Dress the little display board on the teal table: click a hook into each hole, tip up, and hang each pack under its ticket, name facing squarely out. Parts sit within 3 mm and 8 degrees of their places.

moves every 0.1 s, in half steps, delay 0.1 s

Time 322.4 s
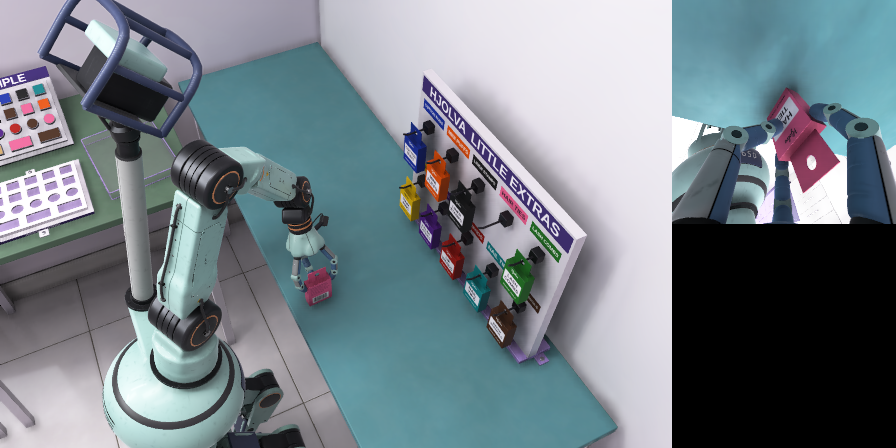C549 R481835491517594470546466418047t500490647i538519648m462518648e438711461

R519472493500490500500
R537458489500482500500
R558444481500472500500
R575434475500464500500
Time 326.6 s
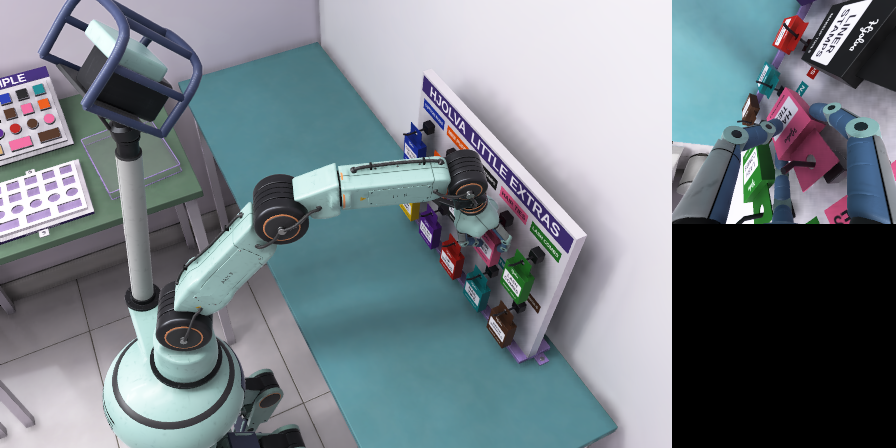C549 R575775471530594515585467541046t500490647i538518648m462518648e470726452

R496502499
hold
hold
hold
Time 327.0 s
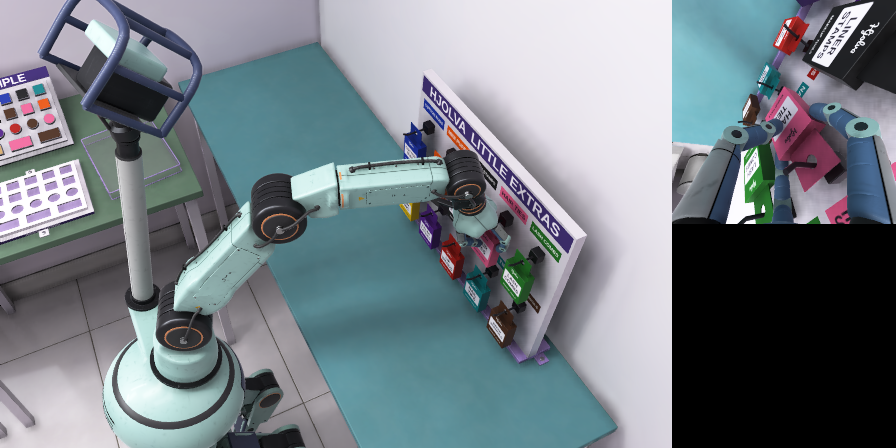C549 R575775471530594515585466541046t500490647i538518648m463518648e469725452

Ri511506500m490506500
Ri518510499m483510499
Ri519511499m481511499
Ri509506499m490507499
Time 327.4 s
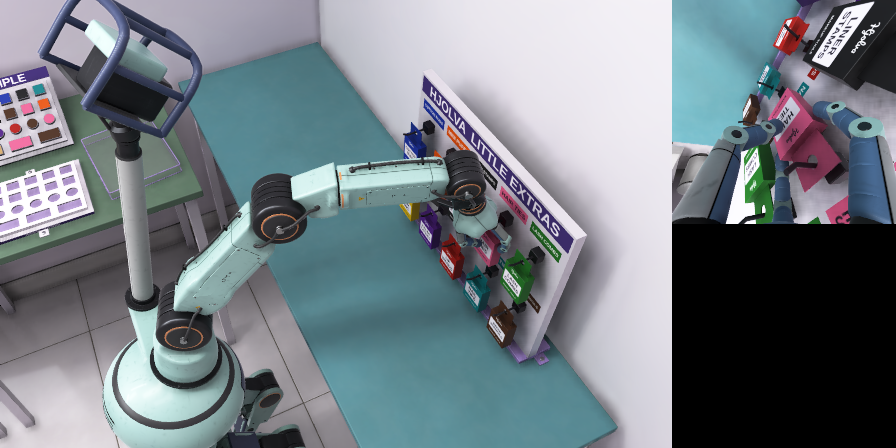C549 R575776471530594515585467541057t500490647i546523648m456522648e469725452

Ri497501499m501501499
Ri492498499m506499499
Rm506498500
Ri496499500m504499500
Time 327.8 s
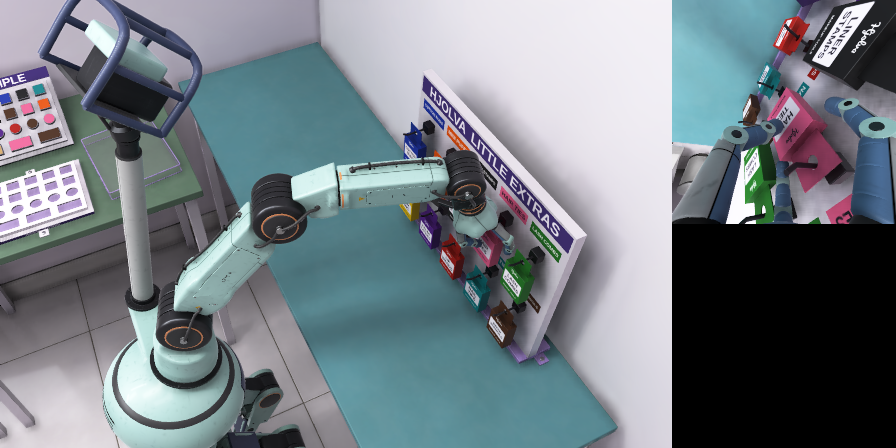C549 R575776471530594515585467541070t500490647i553528647m448528647e469725452

hold
hold
R487498494
R474494488
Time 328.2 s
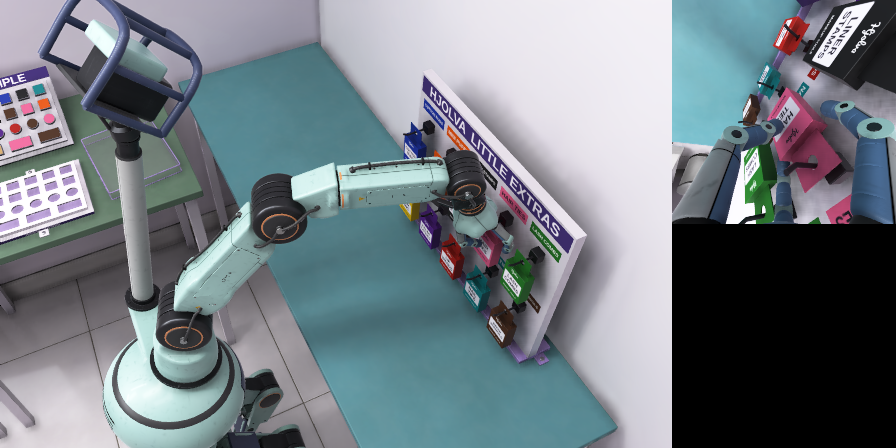C549 R575776471530594515585467541063t500490647i547527647m453527647e469725452

R461490482
R450488477
R428482466
R411476457
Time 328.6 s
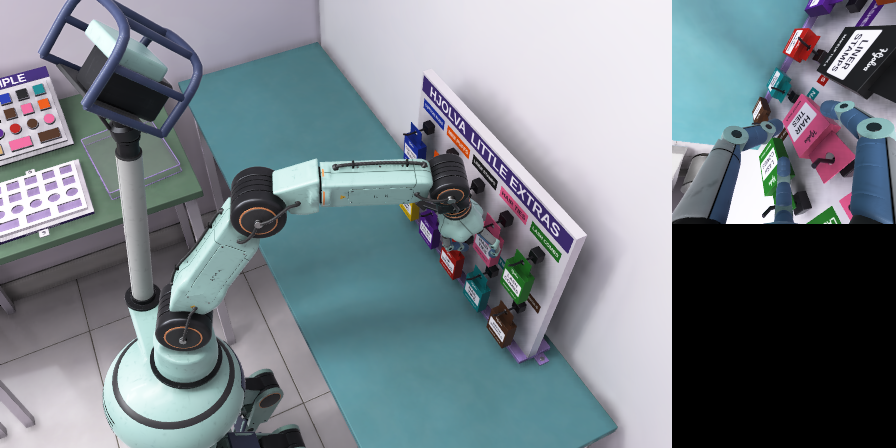C549 R565773466530594515585466541063t500490647i547527647m453527647e461719451

R400478452
R402486456
R426488466
R457488480
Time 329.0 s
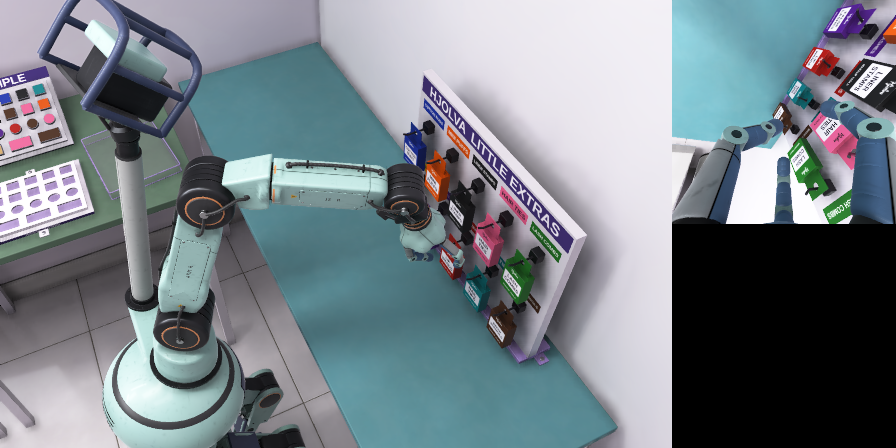C549 R545769457531594515585466541063t500490647i547527647m453527647e440710448

R482492490
R495498497
hold
hold
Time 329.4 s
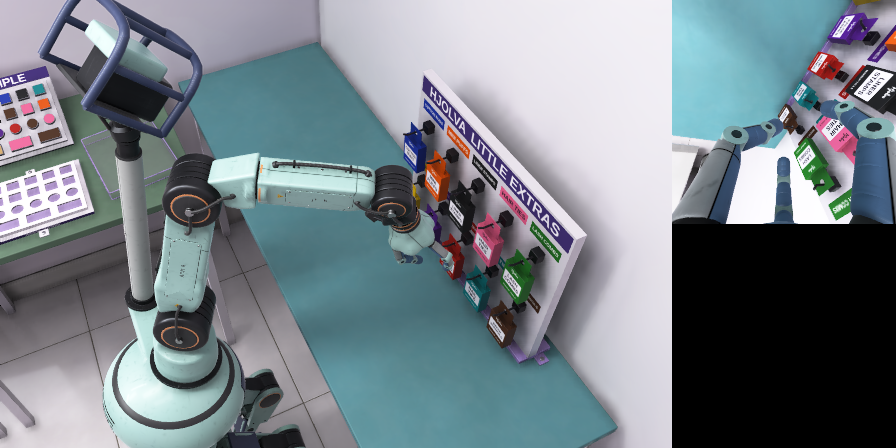C549 R541768455530594515585466541063t500490647i547527647m453527647e434708448

Rt500488499i510506500m491506501
Rt500485501i507504501m493504501
Rt500472506i506504501m493504501
Rt500472505i505503501m494504501
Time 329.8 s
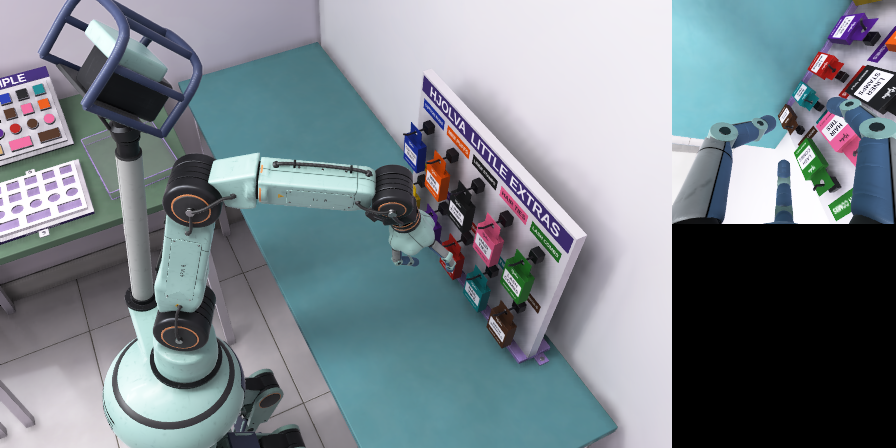C549 R541768455530594515585467541078t500481646i553530647m447531648e434708448

Rt500472502i505503501m494504501
Rt500471498i506503500m494504500
Rt500476498i506504500m493504500
Rt500483498i506504500m493504499
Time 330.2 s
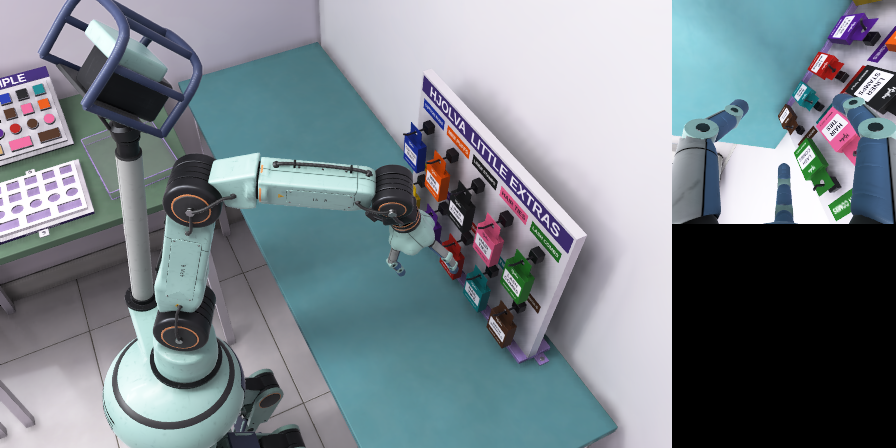C549 R541768455530594515585467541117t500441651i560535648m439535648e434708448

Rt500489498i506504499m493504498
Rt500490498i506504498m494503498
Ri506503499m496502499
Rt500493498i504502499
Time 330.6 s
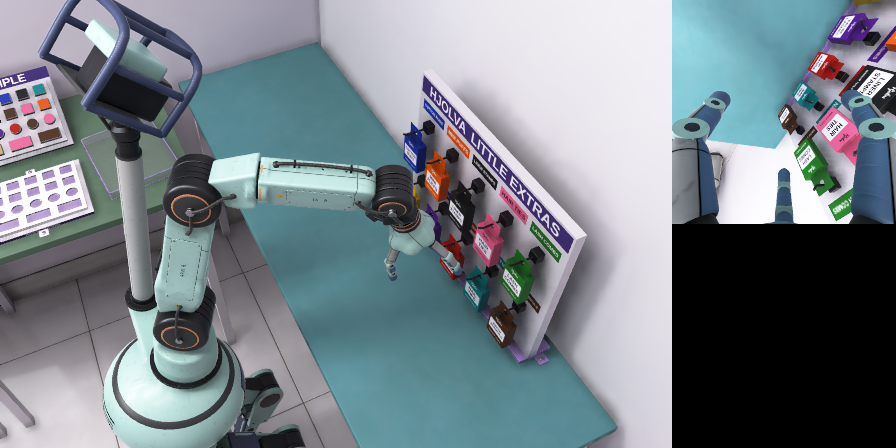C549 R541768455530594515585467541140t500424648i568539647m430540647e434708448

Rt500501500i497498500m503498500
Rt500515503i493496502m508496502
Rt500529506i492496502m508495502
Rt500529505i492495501m509495501
